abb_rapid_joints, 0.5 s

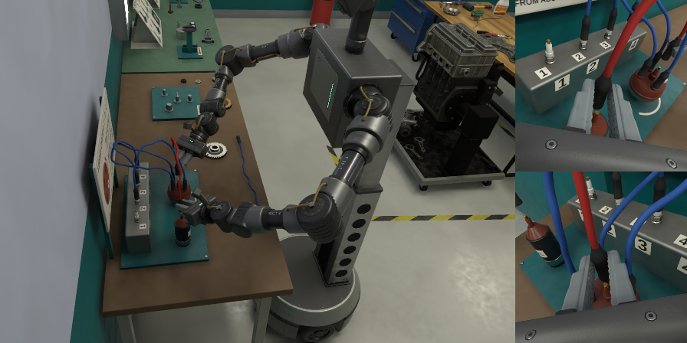R joints 65 28 -106 89 9 -18 -106, 633 -20 181, 60 68 -41, 75 -66 0, 16. L joints 67 51 -101 91 2 6 -109, 638 211 213, 57 -71 -41, -78 -62 0, 16. Torso joints 893. Base. Camera 693 1225 1251, -21 -72 -66, -97 21 8
T_ROB_R: MoveAbsJ [65.0,27.9,-105.5,89.3,8.5,-17.9,-106.4], vmax, fine, tool0;
T_ROB_R: g_MoveTo 16.1;
T_ROB_L: MoveAbsJ [66.5,50.6,-100.6,90.9,2.1,5.9,-109.3], vmax, fine, tool0;
T_ROB_L: g_MoveTo 16.1;
Set_torso [893.1];
Set_base [0.0,0.0,0.0];

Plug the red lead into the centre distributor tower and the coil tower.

T_ROB_R: MoveAbsJ [62.8,27.1,-105.8,87.5,11.0,-16.8,-108.1], vmax, fine, tool0;
T_ROB_R: g_MoveTo 0.1;
T_ROB_L: MoveAbsJ [64.7,49.7,-100.7,89.9,3.4,5.9,-110.2], vmax, fine, tool0;
T_ROB_L: g_MoveTo 0.1;
